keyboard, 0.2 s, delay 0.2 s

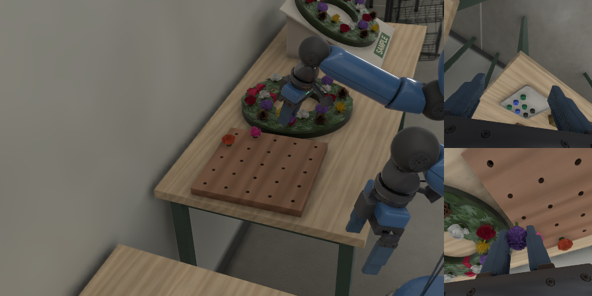R 121 769 1197, -27 94 20, -62 -1 -78, 27. L 209 731 682, -30 95 -2, 8 0 -100, 94. Base. Camera 1618, -4 58 81, 100 7 0

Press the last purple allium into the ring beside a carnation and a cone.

R> a3 w48 e4 x2
